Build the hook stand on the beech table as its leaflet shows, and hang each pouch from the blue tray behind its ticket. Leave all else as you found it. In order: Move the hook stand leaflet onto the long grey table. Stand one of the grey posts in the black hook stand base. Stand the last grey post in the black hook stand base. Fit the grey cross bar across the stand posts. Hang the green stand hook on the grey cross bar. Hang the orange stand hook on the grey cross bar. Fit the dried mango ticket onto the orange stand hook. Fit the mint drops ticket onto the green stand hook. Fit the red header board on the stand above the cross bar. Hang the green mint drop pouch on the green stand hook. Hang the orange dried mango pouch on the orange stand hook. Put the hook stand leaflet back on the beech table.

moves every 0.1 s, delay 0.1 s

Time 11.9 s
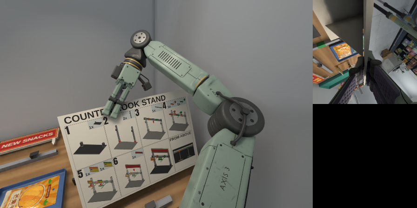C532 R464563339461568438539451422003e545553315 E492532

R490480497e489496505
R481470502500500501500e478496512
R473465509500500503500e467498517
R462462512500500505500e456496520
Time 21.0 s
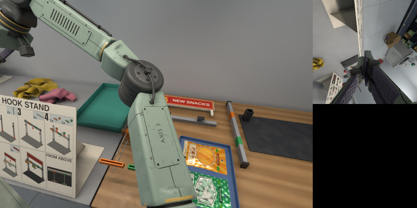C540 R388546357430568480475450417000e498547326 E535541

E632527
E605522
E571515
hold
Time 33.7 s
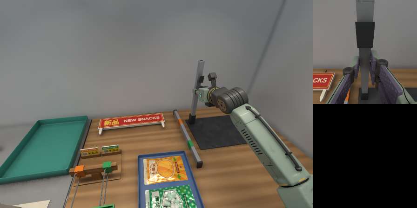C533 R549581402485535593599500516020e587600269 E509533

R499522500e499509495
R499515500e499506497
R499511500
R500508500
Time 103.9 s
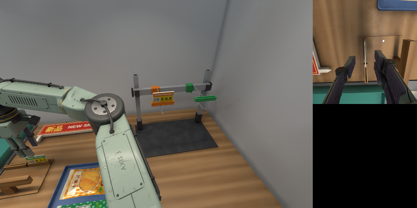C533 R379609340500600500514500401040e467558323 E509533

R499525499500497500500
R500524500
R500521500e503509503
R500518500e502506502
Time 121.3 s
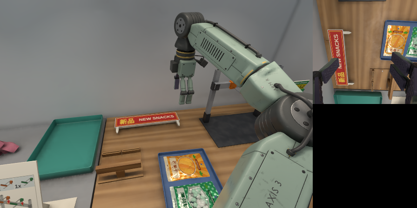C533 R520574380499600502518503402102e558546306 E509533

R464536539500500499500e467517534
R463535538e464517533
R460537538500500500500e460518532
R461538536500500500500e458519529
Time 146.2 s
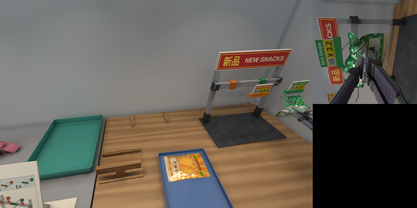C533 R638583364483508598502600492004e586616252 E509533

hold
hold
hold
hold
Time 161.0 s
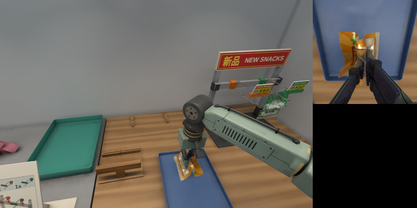C533 R529618337498600500401498486003e588565268 E509533

R516478503506493499500
R526482504511488498500
R533484504516483497500
R537483503519479496500
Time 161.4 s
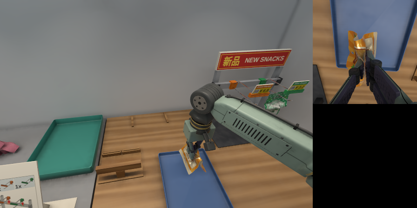C533 R535610338499600509403501477003e590565262 E509533

R539482502519478494500e507521452
R540481501519479493500e504523451
R540480500519479492500e501527453
R540480499519479491500e498530457
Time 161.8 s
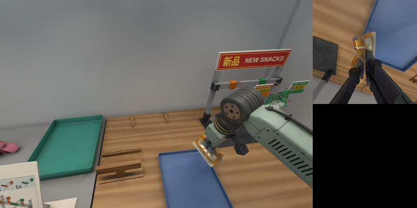C533 R551603339499594535415517451003e593574242 E509533

R539480499519480490500e495531461
R539480499520480489500
R539480499521481488500
R537480499521482488500
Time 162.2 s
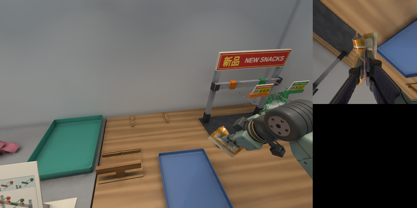C533 R568594338497581559436544437003e591588226 E509533

R535479500522482488500
R534479501523483487500e487541487
R532481503523485487500e487540493
R530482505524486487500e487540500
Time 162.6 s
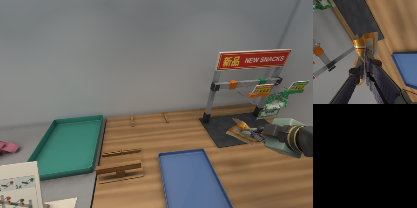C533 R583586338491560580462572442002e586605218 E509533

R528482507526488486500e486541508
R526483509527490485500e486540514
R523485511525493486500e487535518
R521488513523495487500e489529520
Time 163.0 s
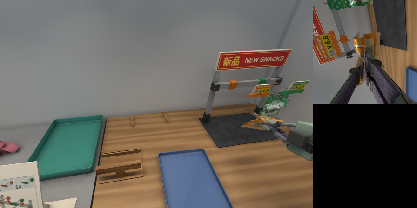C533 R594578341484531594486593467002e581620221 E509533

R516491516517497491500
R510495517510499494500
R503501518505500497500
R498507517
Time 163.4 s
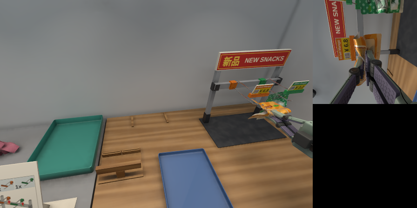C533 R601574347482509598500600491002e578629229 E509533

R496512515
R496515512
R498516510
R498515508e497506502
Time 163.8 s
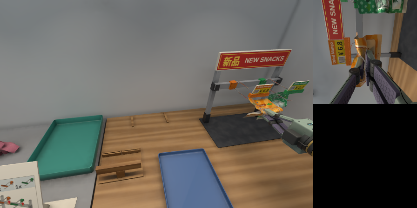C533 R600579354482508598501600492002e577632233 E509533

R499509505
hold
R500500500
hold
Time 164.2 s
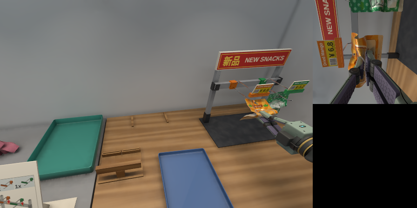C533 R600582356482508598501600492002e576633233 E509533

hold
hold
hold
hold
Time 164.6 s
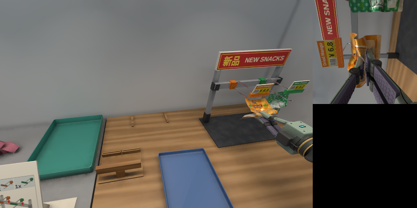C533 R600582356482508598501600492002e576633233 E509533

hold
hold
hold
R500501501
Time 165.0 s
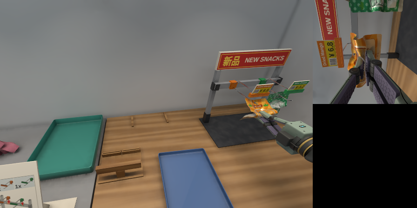C533 R600582356482508598501600492002e576633233 E509533

R500503503
R499504504
R499503504
hold
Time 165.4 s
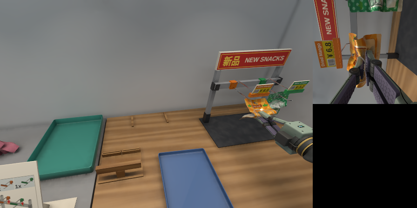C533 R600583357482508598501600492002e576633234 E509533

hold
R500500500
hold
R500500500499500500500
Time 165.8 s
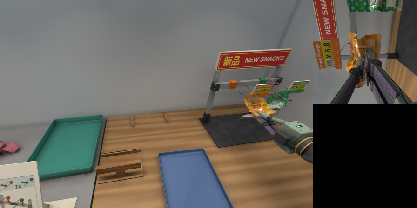C533 R600584357482508598501600492003e576634234 E509533

hold
hold
hold
hold
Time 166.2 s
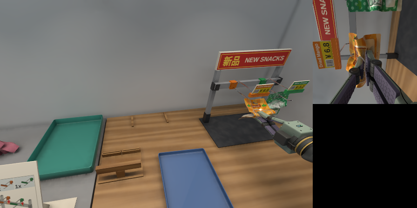C533 R600584357482509598501600491003e576633234 E509533

R499502503
R499503507
R498504510
R498503510
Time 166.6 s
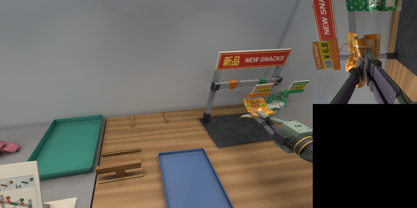C533 R599584359482509598501600491003e576633235 E509533

R498502512
R498501514
R497500517
R497500516
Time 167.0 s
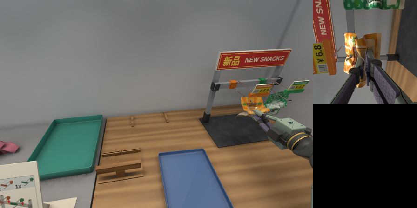C533 R598585364482509598501600491003e577633238 E509533

R498500511e503496504
hold
hold
hold
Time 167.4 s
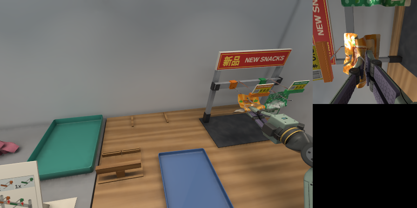C533 R598585368482509598501600491003e578631241 E509533

hold
R500501500500500500530
R500503499
R500504499
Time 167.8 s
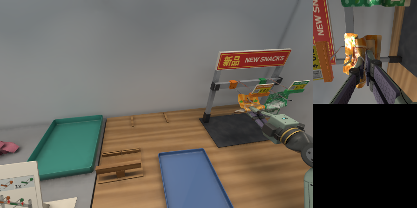C533 R598585368482509598501600491006e578632241 E509533

R500504498
R501504498
R501504496
R502505489
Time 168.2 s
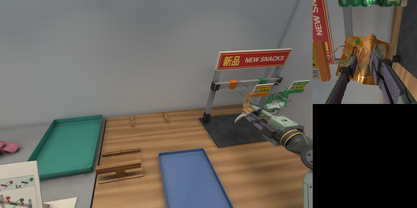C533 R598587367482509598501600491036e577633240 E509533

R503505482
R504505479
R503504481
R501503489
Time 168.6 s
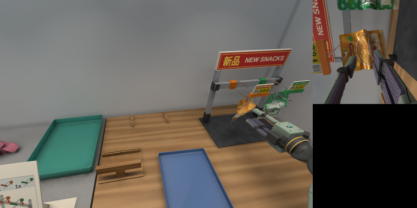C533 R599589361482509598501600492036e574636236 E509533

R501501496
hold
hold
hold
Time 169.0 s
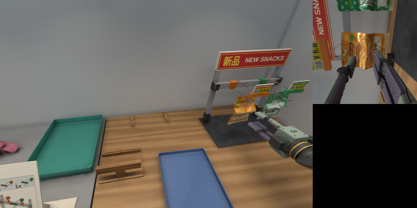C533 R599590358482509598501600491036e573637235 E509533

hold
hold
hold
hold
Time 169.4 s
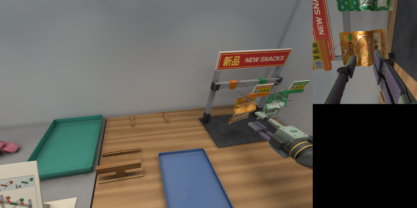C533 R599590358482509598501600491036e573637235 E509533

hold
hold
hold
hold
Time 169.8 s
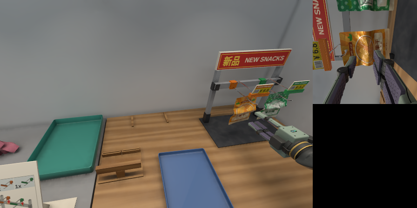C533 R599590358482509598501600491036e573637235 E509533

hold
hold
hold
R502499489500500500514e498500491
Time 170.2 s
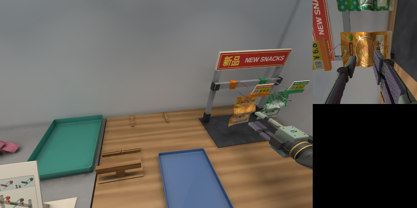C533 R599590358482509598501600491036e573637235 E509533

R503498478e496502485
R500496473e494503483
R492495476499500500500
R477493482496499499500
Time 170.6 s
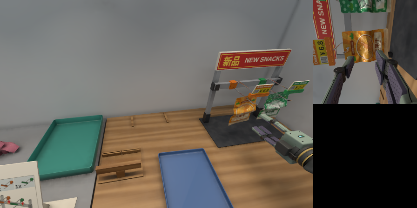C533 R600589351482509598501600492049e572638230 E509533

R462490486494498499500
R449487487491496499500e507488486
R444486487489494499500e513479486
R439486486486492499500e519470489
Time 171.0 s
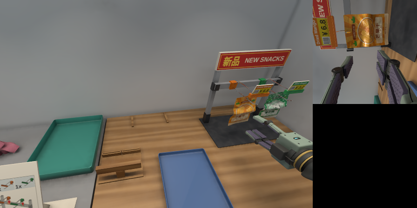C533 R583584344480519596503598482050e573634223 E509533

R439487487485492500500e522464495
R438487488484491502500e525458499
R439488489483492503500e525454505
R439488489483492504500e524452511
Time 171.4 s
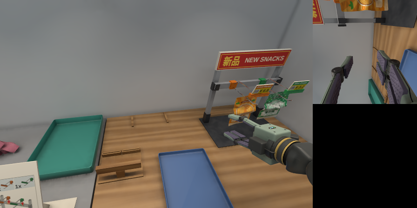C533 R561580339471536589505593464050e580623221 E509533

R439488489483493505500e522450516
R440489490483494507500e519450520
R438489490482495507500e517447526
R438489490483496507500e513448530
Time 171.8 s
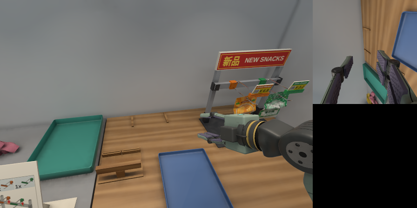C533 R536575334460554575503582443050e589602227 E509533

R437489490483496507500e509447534
R439489490483496506500e504448538
R437489490483496506500e499446542
R438490491483497506500e494450545
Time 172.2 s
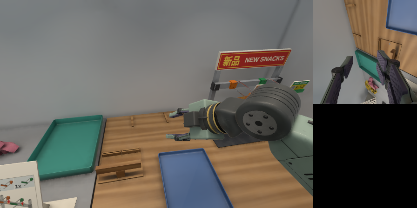C533 R510571330452567557500565424050e593579241 E509533

R439491491483497506500e490455546
R437490490483497506500e485455547
R438491490484498506500e479457545
R437491490484498505500e474459547
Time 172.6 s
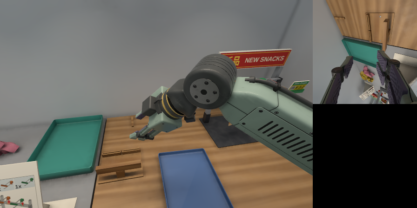C533 R485567325445575538499545410050e589558259 E509533

R437491490484498505500e470471555
R437491490483498505500e465490570
R437492489483497504500e459502576
R438493489484497504500e454506571
